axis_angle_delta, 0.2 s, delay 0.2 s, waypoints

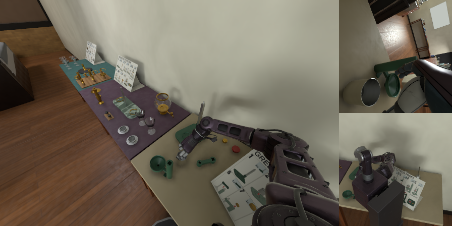R 430 -176 125, 32 29 -90, -65 76 2, 81, tips 13 -10 103, 20 88 104, 5 89 105, -9 34 56, -19 33 51. Base. Head -14 43. Camera 131 -24 707, 71 -18 -68, -25 -97 0

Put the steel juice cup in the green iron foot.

position: 0.1 0.0 -3.0; rotation: 0.34 -0.59 0.73 6.3; thumb: 0.0 -0.1 0.0; index: 0.0 0.0 0.0; middle: 0.0 0.0 0.0; ring: 0.0 0.0 0.1; little: 0.0 0.0 0.0
base: 0.0 0.0 0.0
